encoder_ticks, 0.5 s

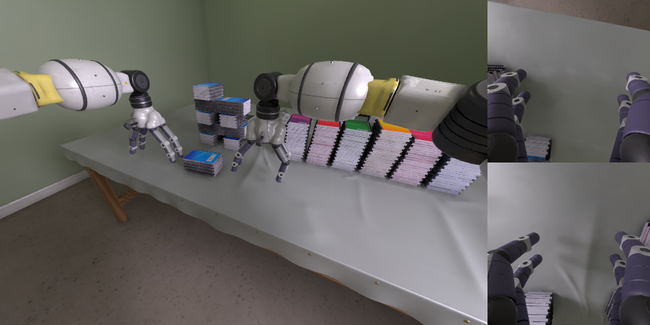R joints 113 9 -101 70 111 -89 -19, 789 -3 57, 2 2 -100, 21 98 3, 173, tips 30 -80 237, 29 119 234, -29 118 234, -29 -82 236. L joints 121 36 -125 58 -61 88 93, 884 535 54, 0 -2 -100, 20 98 -2, 202, tips 30 140 224, 29 -111 236, -29 -112 235, -29 136 226. Torso joints 350. Camera 182 10 473, 84 9 -53, 11 -99 0
3337,2148,903,2841,3315,1039,1832,173,30,-80,237,29,119,234,-29,118,234,-29,-82,236,3424,2460,630,2714,1355,3047,3107,202,30,140,224,29,-111,236,-29,-112,235,-29,136,226,350

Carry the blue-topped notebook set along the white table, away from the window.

3383,2195,907,2863,3336,968,1811,202,30,-115,235,29,117,234,-29,117,234,-29,-117,235,3520,2519,624,2859,1342,3078,3182,202,30,117,235,29,-117,235,-29,-116,235,-29,117,235,350
